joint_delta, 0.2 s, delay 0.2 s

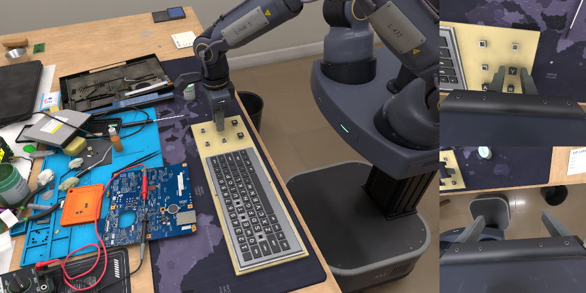R joints -5 3 -6 88 -20 88 0, 392 -318 305, 0 0 -100, 0 -100 0, 110. L joints -33 59 -4 79 -17 54 42, 493 -53 30, 0 1 -100, 0 -100 -1, 29. Torso joints 419. Base. Camera 634 619 596, -15 -71 -69, -97 26 -6

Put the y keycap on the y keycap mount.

L500500500500500500500471 B500500500
